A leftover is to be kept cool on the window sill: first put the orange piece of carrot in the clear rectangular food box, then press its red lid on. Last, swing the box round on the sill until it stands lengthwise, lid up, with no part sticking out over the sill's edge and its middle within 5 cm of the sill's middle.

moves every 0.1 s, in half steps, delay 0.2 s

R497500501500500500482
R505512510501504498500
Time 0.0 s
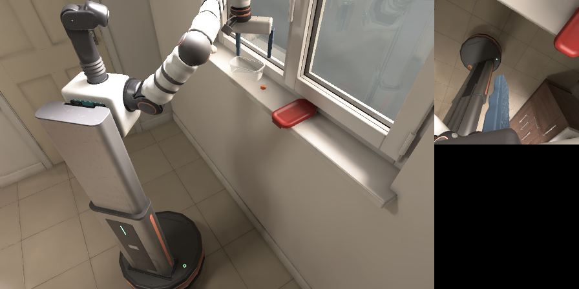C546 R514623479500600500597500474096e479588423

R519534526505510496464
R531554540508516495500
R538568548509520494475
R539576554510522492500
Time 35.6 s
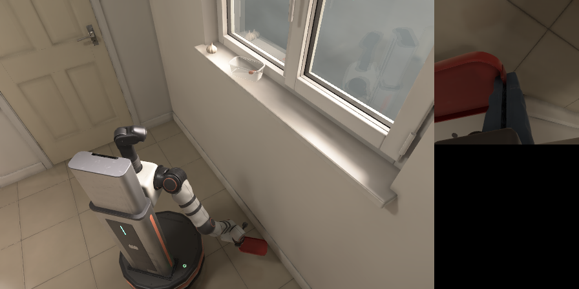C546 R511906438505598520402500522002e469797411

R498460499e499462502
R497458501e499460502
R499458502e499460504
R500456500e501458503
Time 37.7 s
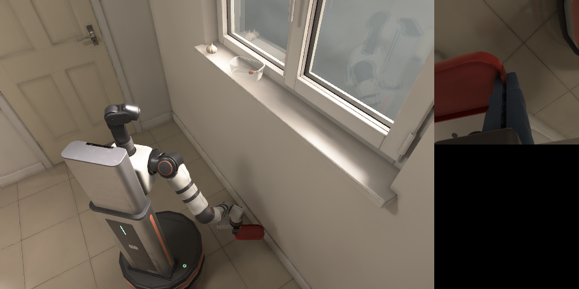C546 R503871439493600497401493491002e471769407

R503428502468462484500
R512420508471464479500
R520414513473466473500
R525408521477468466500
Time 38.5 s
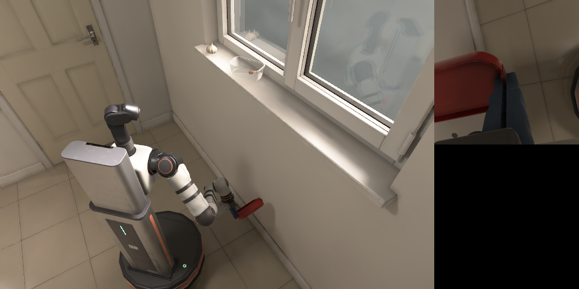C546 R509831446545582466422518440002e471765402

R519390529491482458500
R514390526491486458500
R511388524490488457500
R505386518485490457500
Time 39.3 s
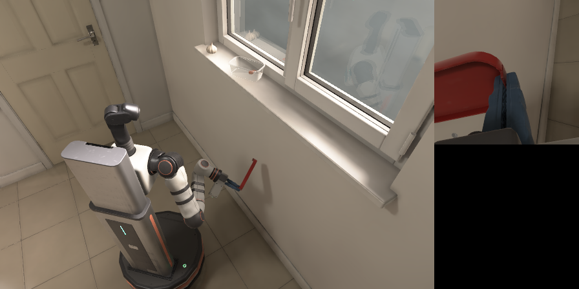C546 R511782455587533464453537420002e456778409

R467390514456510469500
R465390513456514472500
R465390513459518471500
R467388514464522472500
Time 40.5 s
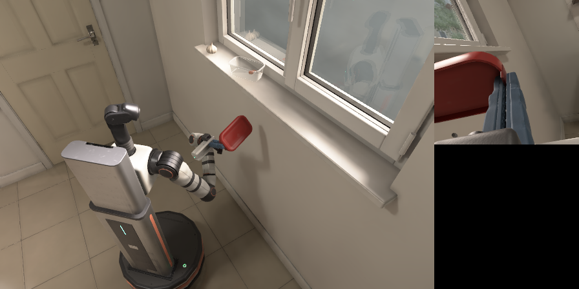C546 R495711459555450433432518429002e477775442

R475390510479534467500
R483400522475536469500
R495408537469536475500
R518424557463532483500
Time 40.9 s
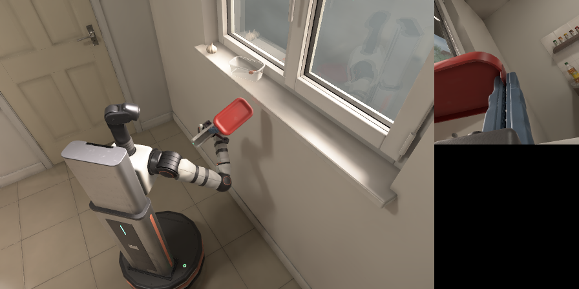C546 R490687461523430432421527445002e494756442

R540440571457528489500
R561458578456524495500
R576472578457520500500
R581484570461518505500
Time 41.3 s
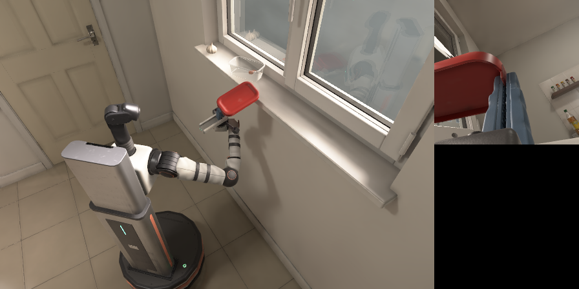C546 R498674474501412453413522456002e499746439

R578492556467514507500
R560500539477508506500
R539504525487504506500
R520504513
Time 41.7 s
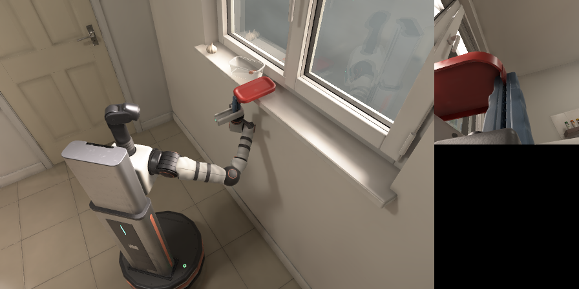C546 R515673487500403476408509462002e500744438

hold
hold
hold
hold
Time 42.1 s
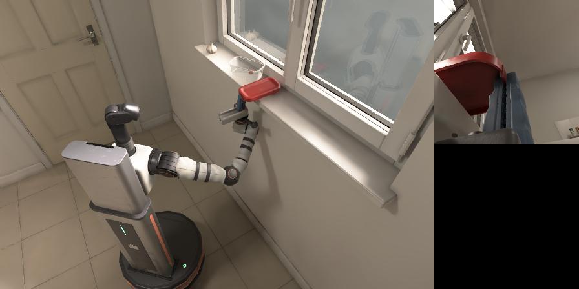C546 R516673488502403477408507462002e499745439

R497498501
R502502501500502500500
R509510504
R511516505498502499500
R508516503
R500512500
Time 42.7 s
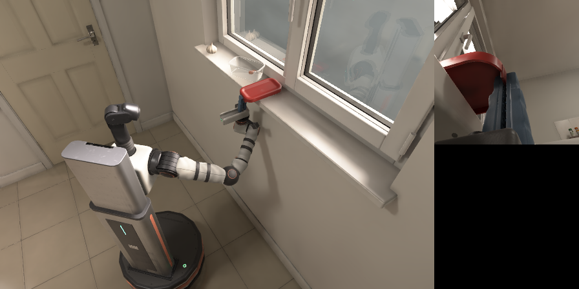C546 R519676489501402478407507463002e499746440

hold
R498500499500500500514
R502500501
R503500502
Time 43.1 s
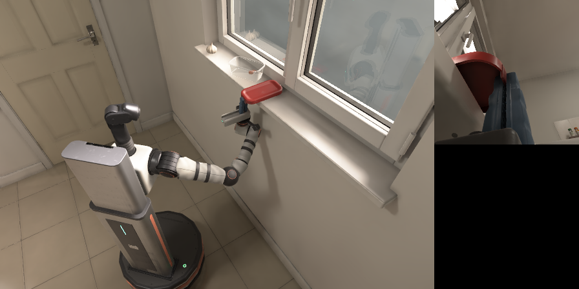C546 R519677489501403478407507463002e499746440

hold
hold
hold
hold
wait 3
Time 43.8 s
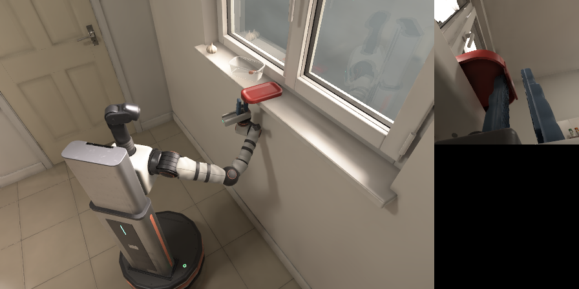C546 R520677489501402478407507463020e499746440

R497498498
hold
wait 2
R497516501
R499534502502502501500
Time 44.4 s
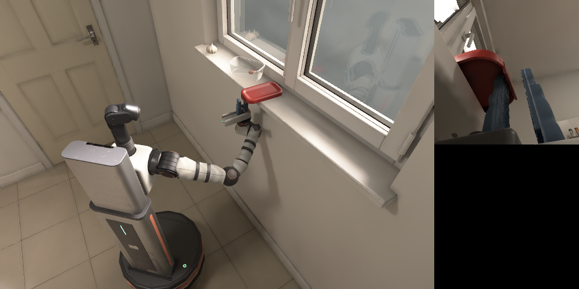C546 R519677489501402478407507463020e499746440

R501548503505504508500
R499552504508506517500
R497532505511512531500
R496504507514514540500
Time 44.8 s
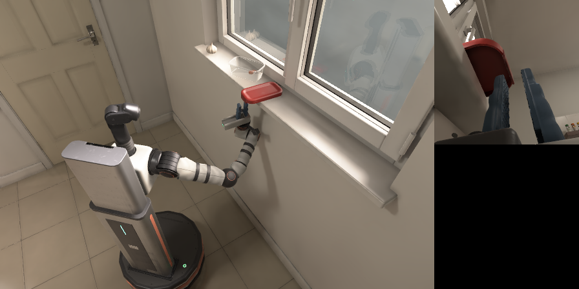C546 R520687489507404475406502466020e496752442

R495490508514514545500
R491486511512512548500
R487486513510510547500
R484488513510510547500
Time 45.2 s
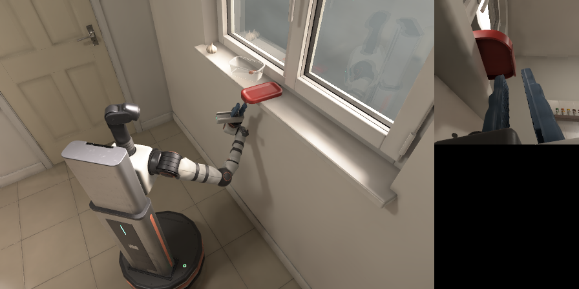C546 R519687491536414463407472475020e489761453

R481490519510512547500
R478490524510512547500
R481492521508512546500
R487494516508514546507
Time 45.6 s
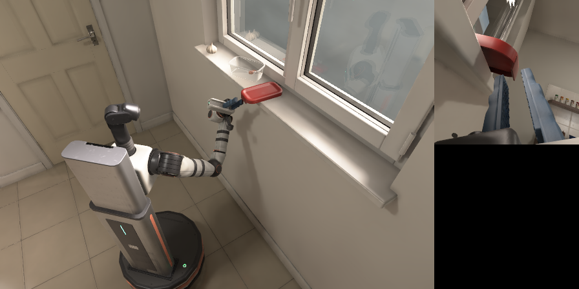C546 R515684496560436452422441479020e476764474

R494496513505512547500
R497498512503510547513
R498500511502508549500
R497500512500506548507
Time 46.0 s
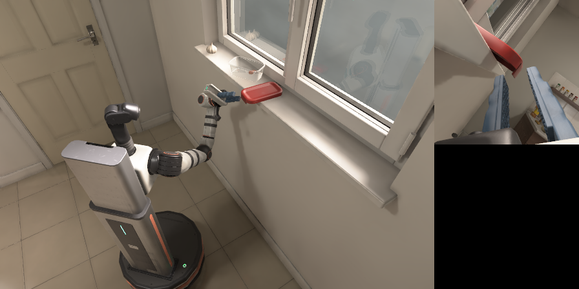C546 R514684499574464443446418483033e466755490

R491498513497502548500
R488496514496500550500
R483492515494496549500
R480486513494494546500
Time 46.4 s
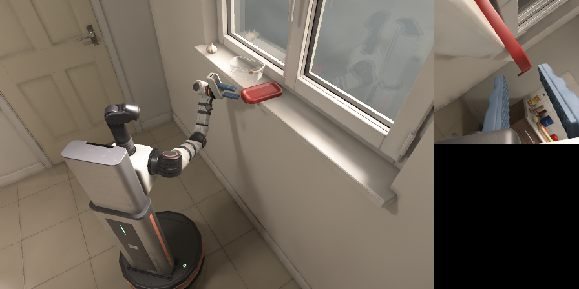C546 R513684502580493441481403486040e460742499

R485478509495494537500
R492474502495494526500
R497482498497496512500
R497494498
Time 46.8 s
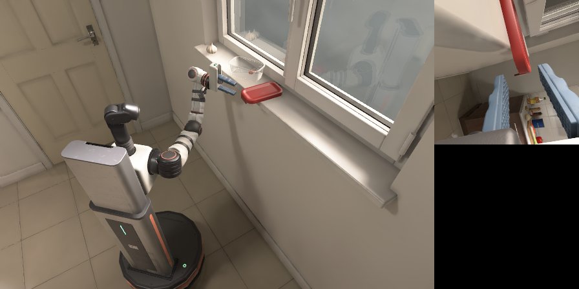C546 R510679505582515444512401491040e457728503

hold
hold
R512498489500500500500
R528498480
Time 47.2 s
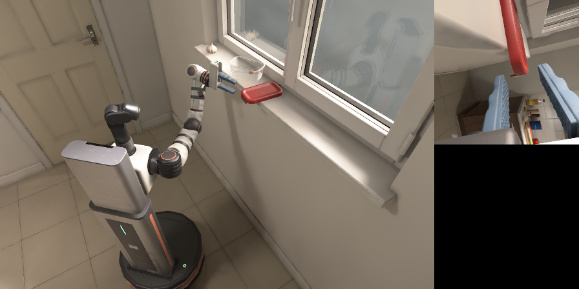C546 R510679505582515444512401491040e457727503

R530500476
R526498479
R521496483
R518496483498500499482
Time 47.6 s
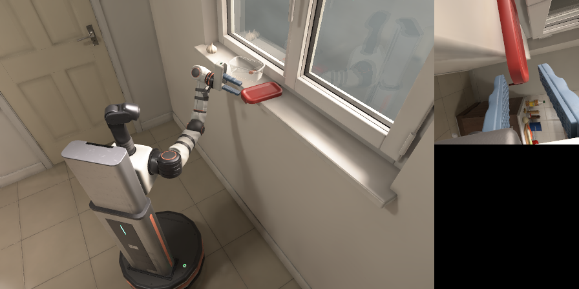C546 R517679500582515444513401491040e462728501

R509496489
R501496496500500500469
R496494499
hold
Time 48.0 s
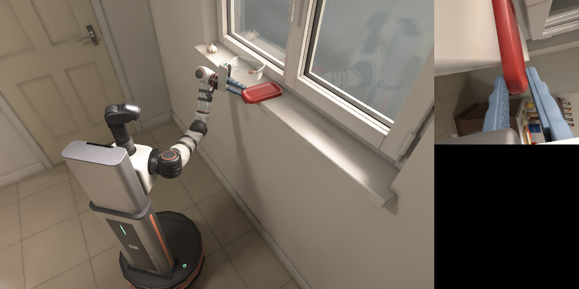C546 R519678498582515444512401492016e464728500

hold
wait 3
R497496498
hold
R498498496
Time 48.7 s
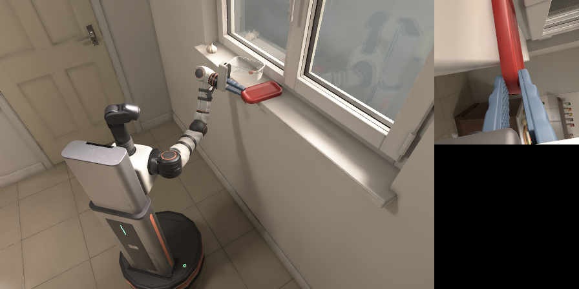C546 R519678498582515444513401492016e464728500

hold
hold
R492480497
R489460495
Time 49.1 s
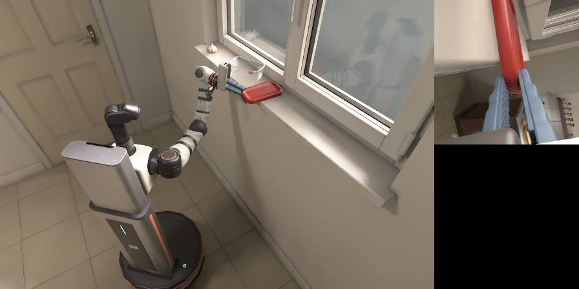C546 R519678498582515444513401492016e464728500

R488450492
R490452493
R493470496
hold
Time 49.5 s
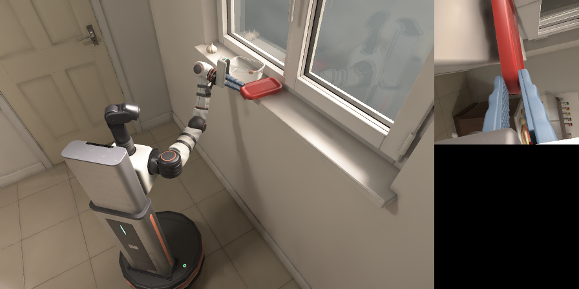C546 R518670497582515444513401491016e463719501

hold
hold
R494480491501486506500
R492462487503472514500
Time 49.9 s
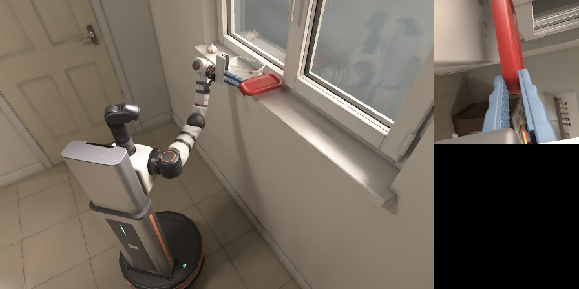C546 R518668497582515444513401492016e463718501

R489450483502462518500
R491446485501456517500
R495446490500452512500
R497448493499450509500
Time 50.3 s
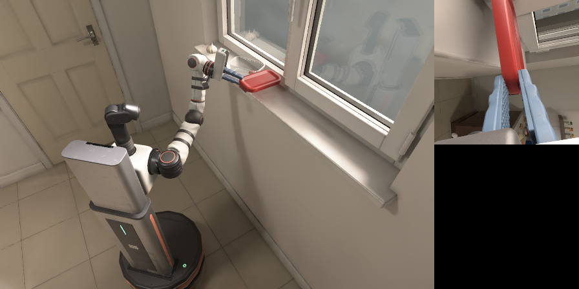C546 R516658494591527468527404496016e460707500

R500452500497450505500
R506456506497448501500
R512464515497448501500
R518474524498450503500
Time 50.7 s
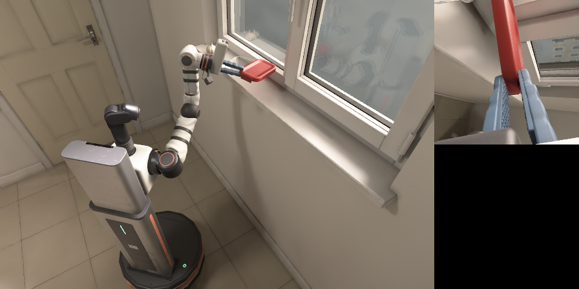C546 R517647495595532504531406510016e458695496

R524484532498450503500
R528492537497448505500
R530498539497448505500
R526500536497450505500
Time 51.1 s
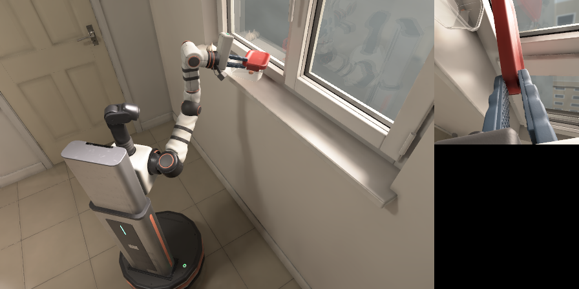C546 R523644501585536539528407525016e463688490

R523502534497450505500
R520506532498448503500
R516510530501448503500
R514514526501450506500
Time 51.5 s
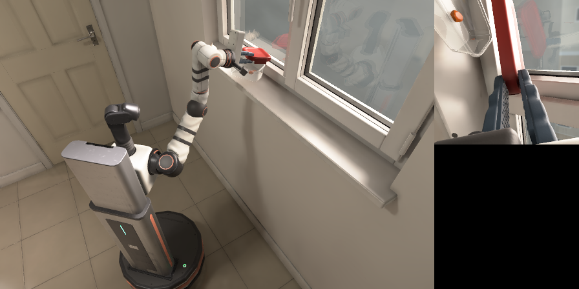C546 R528644509562540567518409537016e471684482

R510514521504450505500
R506516516507450504500
R504518512510450507500
R505518508514454507500
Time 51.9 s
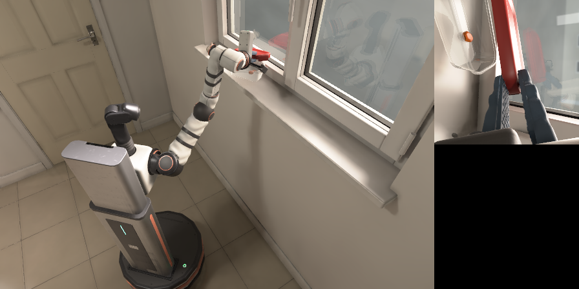C546 R531647514535540585507409541016e478682473

R506520506513466506500
R508520505508480505500
R506514506505490503500
hold
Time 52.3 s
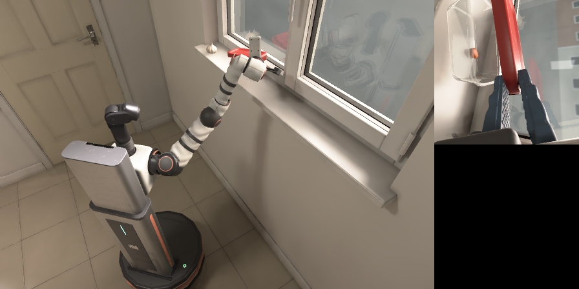C546 R533651516505533594499405533016e484684466

hold
hold
R496506509
R495516518497502501500
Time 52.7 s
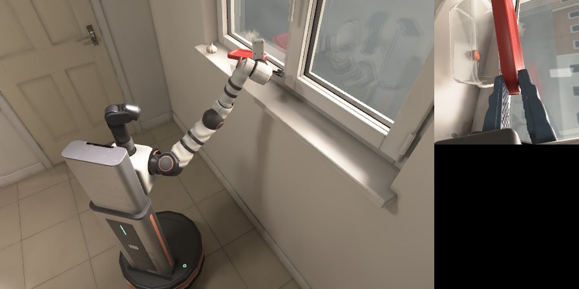C546 R533652516503532595499405532016e485685466

R495522518
R496524509499500502500
R497522498
R498516492
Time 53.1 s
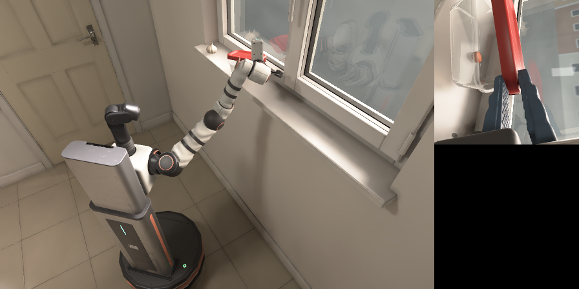C546 R533656520504533594499406533016e487691470

R500508486
R503502485
R503504488504500501500
R502508494510500499500
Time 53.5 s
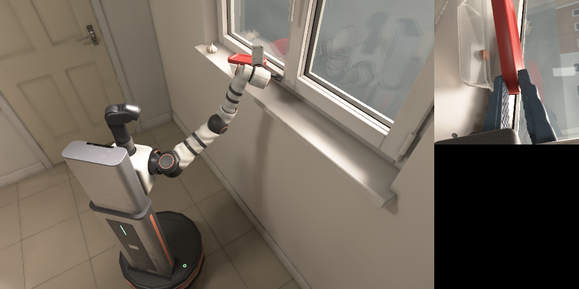C546 R533659518504533594500406533016e490695469

R502512497513500499500
R498514496512500500512
R495508497
R496506499500498500500
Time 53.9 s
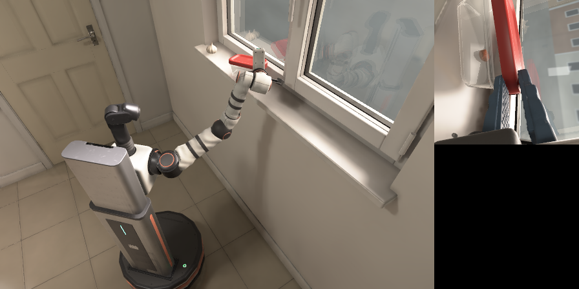C546 R534661516504526597500403526016e496706466

hold
hold
hold
hold
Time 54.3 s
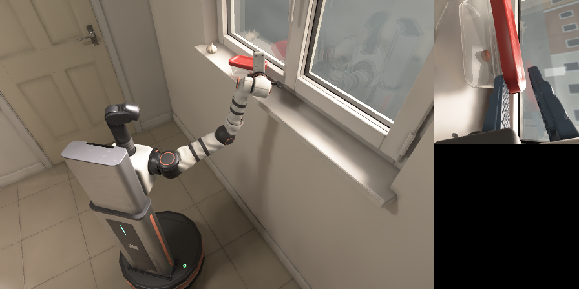C546 R534662516504524597500403524028e496707465

hold
R497498501
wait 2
R496504495
R496508488
R496506476
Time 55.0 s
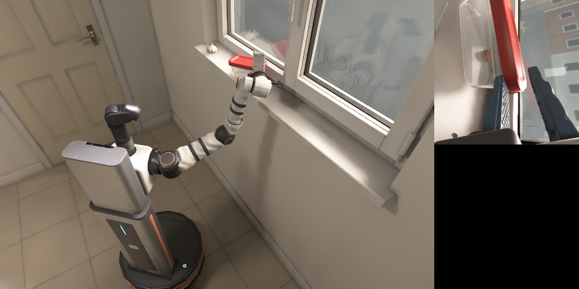C546 R534662516504524597500403524028e497708465

R495498468502502501517
R485478479502514511500
R476458494505528522535
R461450508513538532500
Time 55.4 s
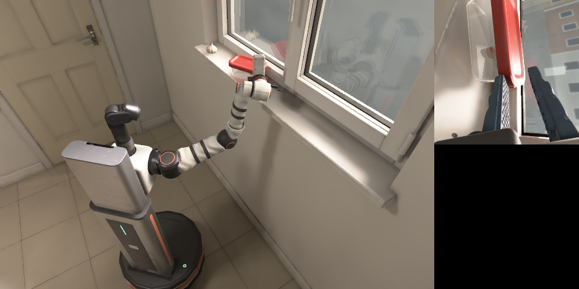C546 R534662511506524597502403524030e498709462

R456454517519542541517
R461466523523538549500
R469478530526532552500
R475492541522526555500
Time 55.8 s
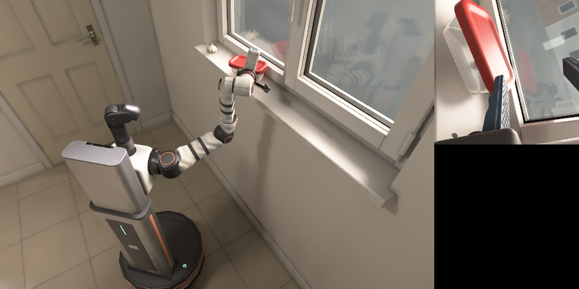C546 R526652513527518595534406508080e492707473

R479502551519522558500
R484506554518522560500
R489506553516522560500
R493504548514524559500
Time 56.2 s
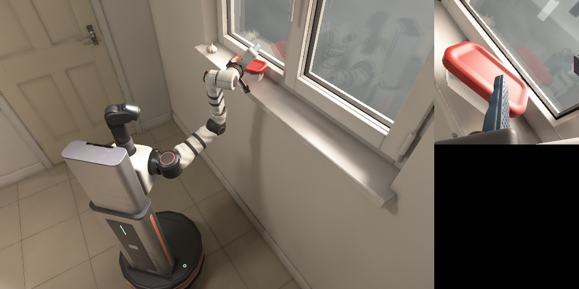C546 R521651522539517591570431483080e483707485

R495500544515526558500
R493498543513528556500
R490500541512530555500
R488508533509528544500
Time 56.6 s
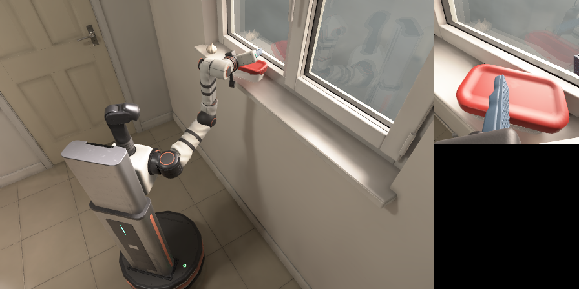C546 R520652533546526585588471462080e473701491

R487514523506522530500
R492510512505512515500
hold
R497498498500500500500
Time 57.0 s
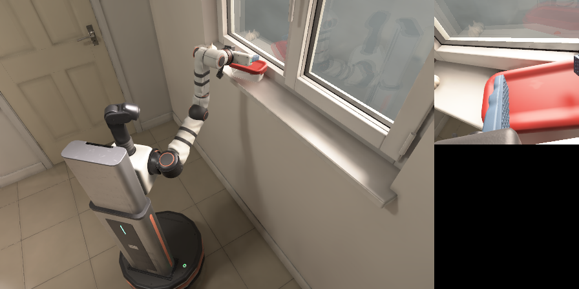C546 R518654540552535578583501444080e467698494

R497498498
R496502499
R497516498498500499500
R498528496
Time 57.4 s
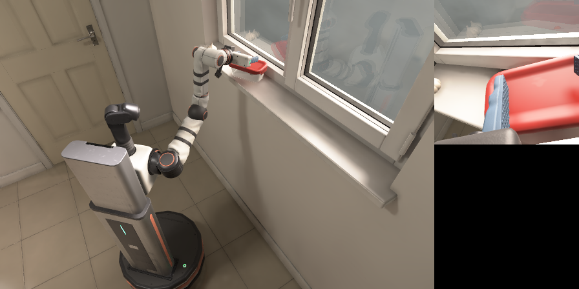C546 R518654540552535578583502444080e467698494

R499528497
R499522497
R498514496
R498514499498500503500
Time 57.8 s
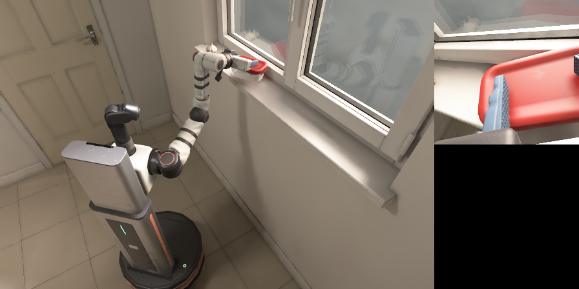C546 R518660540553534578583500444080e469705495

R500516500
hold
R502516501
hold
